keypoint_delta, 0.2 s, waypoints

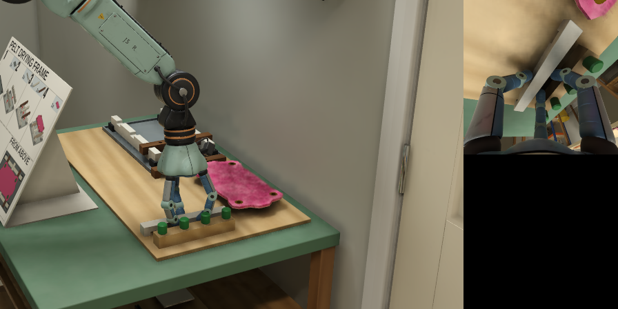R -69 702 1330, 8 98 -16, 45 -18 -88, 36, tips 0 -25 147, 23 13 146, -23 13 146. Base. Camera 732, 1 39 92, 100 -3 0

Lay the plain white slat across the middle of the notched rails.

R500500500502499496498501504t500505500i500500500m500500500 B500500500
